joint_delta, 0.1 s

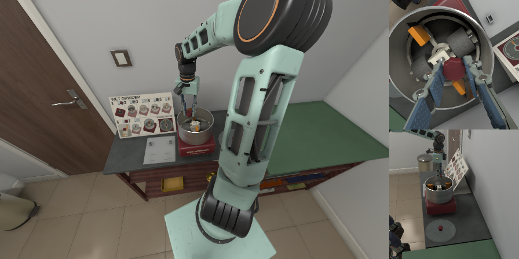R joints 47 23 45 102 -18 64 -139, 480 -88 267, -1 -1 -100, 60 80 -1, 33. Torso joints 378. Base. Camera -9 102 713, 61 -27 -75, -41 -91 0

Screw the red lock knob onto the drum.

R530500489532497468473467 B500500500
